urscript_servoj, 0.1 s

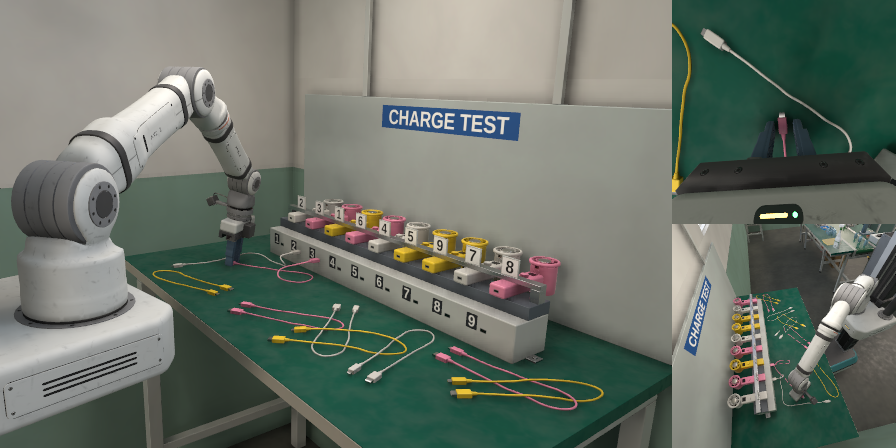R joints -30 62 70 14 47 -94, 627 370 14, -7 16 -98, 91 42 1, 26. Torso joints 533. Base. Camera -268 -822 472, 72 66 -23, 68 -73 2
servoj([-0.5202, 1.0880, 1.2251, 0.2419, 0.8188, -1.6477])
rq_move(195)
set_torso([0.533])
set_base([0.000, 0.000, 0.0000])

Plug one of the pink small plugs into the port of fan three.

servoj([-0.5202, 1.0913, 1.2222, 0.2420, 0.8189, -1.6478])
rq_move(255)
